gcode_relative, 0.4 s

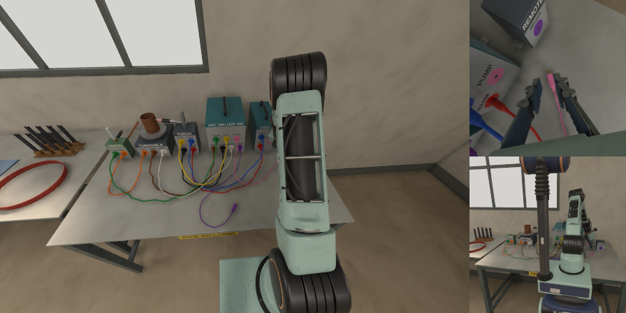R 615 -174 866, 30 -29 -91, -70 -72 0, 26. Base. Head -4 46. Camera 1 129 1481, 69 -5 -72, -7 -100 0

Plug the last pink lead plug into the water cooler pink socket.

G91 G1 X0.2 Y-0.9 Z-5.5
